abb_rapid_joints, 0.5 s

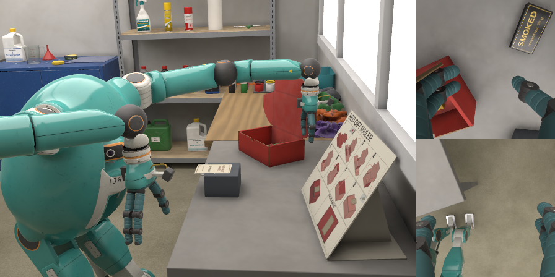R joints 95 99 -63 127 -81 83 -37, 415 -318 953, 12 0 -99, -1 -100 0, 126, tips 0 -75 145, 12 74 147, -12 74 147. L joints 99 71 -70 47 -86 93 -70, 608 492 927, 0 0 -100, 36 -93 0, 68, tips 0 43 145, 12 -42 147, -12 -42 146. Torso joints 415. Base. Camera 937 -1192 1463, -37 88 -30, 92 38 -4
T_ROB_R: MoveAbsJ [94.7,99.4,-63.0,127.0,-80.9,83.1,-37.3], vmax, fine, tool0;
T_ROB_R: g_MoveTo 126.1;
T_ROB_R: Set_thumb [0.0,-75.3,145.4];
T_ROB_R: Set_index [11.5,74.1,146.9];
T_ROB_R: Set_middle [-11.5,74.4,146.6];
T_ROB_L: MoveAbsJ [99.2,71.2,-70.1,47.1,-86.1,92.8,-69.9], vmax, fine, tool0;
T_ROB_L: g_MoveTo 67.7;
T_ROB_L: Set_thumb [0.0,43.1,145.3];
T_ROB_L: Set_index [11.5,-41.6,146.5];
T_ROB_L: Set_middle [-11.5,-41.7,146.4];
Set_torso [415.4];
Set_base [0.0,0.0,0.0];

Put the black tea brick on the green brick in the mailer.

T_ROB_R: MoveAbsJ [94.6,99.4,-63.1,126.9,-80.9,83.1,-37.4], vmax, fine, tool0;
T_ROB_R: Set_thumb [0.0,-75.2,145.5];
T_ROB_R: Set_index [11.5,74.0,147.0];
T_ROB_R: Set_middle [-11.5,74.4,146.7];
T_ROB_L: MoveAbsJ [99.3,71.0,-70.1,46.8,-86.1,92.9,-70.1], vmax, fine, tool0;
T_ROB_L: g_MoveTo 68.3;
T_ROB_L: Set_thumb [0.0,43.4,145.3];
T_ROB_L: Set_index [11.5,-42.6,146.5];
T_ROB_L: Set_middle [-11.5,-42.5,146.4];
Set_base [-3.2,15.9,-1.9];
